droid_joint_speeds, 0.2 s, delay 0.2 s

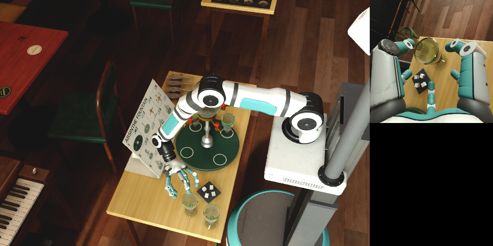R joints -7 72 80 40 70 23, 495 204 130, -54 54 -64, 45 -45 -77, 104, tips 0 -65 147, 54 -17 147, 34 46 147, -34 46 147, -55 -18 147. Torso joints 853. Base. Camera 204 952 1609, 21 -59 -78, -96 -27 -5

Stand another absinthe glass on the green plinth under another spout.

[-0.10, 0.09, 0.05, 0.11, -0.13, -0.06, 0.35, 0.000, 0.000, 0.000, 0.000, 0.000, 0.000, 0.000, 0.000, 0.000, 0.000, 0.000, 0.000, 0.000, 0.000, 0.000, 0.000, 0.000, 0.000, 0.00]
